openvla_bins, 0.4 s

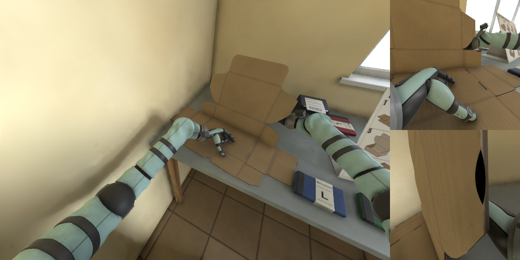R 277 -55 621, -92 22 32, 7 -70 71, 15, tips 21 20 91, 14 59 92, 5 36 63. L 136 67 564, 63 76 15, -60 60 -53, 53, tips 18 7 104, 12 -80 105, 5 -37 62. Base. Head -3 30. Camera 455, 1 -71 -71

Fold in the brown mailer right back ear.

172 128 142 116 186 122 48 124 128 128 128 128 128 128 128 128 129 130 129 128 128 128 122 128 128 128 130 129 128 128 128 128 128 128 128 128 128
